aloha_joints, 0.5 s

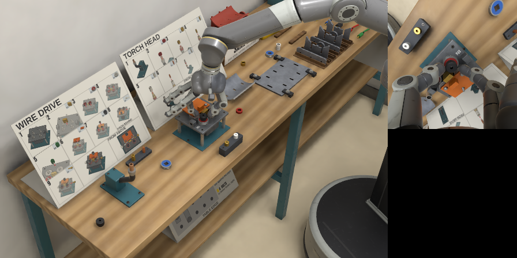R joints 14 55 -16 64 -3 66 -21, 733 -286 989, 9 -5 -99, 88 -45 11, 28, tips 0 -27 176, 30 118 163, 0 24 178, -30 124 157. Torso joints 838. Base. Camera 1447 955 2221, -35 -65 -68, -88 48 0
[0.247, 0.965, -0.282, 1.122, -0.048, 1.150, -0.374, 0.18, 0.000, -0.027, 0.176, 0.030, 0.118, 0.163, 0.000, 0.024, 0.178, -0.030, 0.124, 0.157, 0.838, 0.000, 0.000, 0.000]

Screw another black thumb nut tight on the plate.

[0.408, 0.975, -0.045, 1.080, -0.191, 1.192, -1.184, 0.19, 0.000, -0.027, 0.176, 0.030, 0.125, 0.157, 0.000, 0.024, 0.178, -0.030, 0.124, 0.157, 0.838, 0.000, 0.000, 0.000]
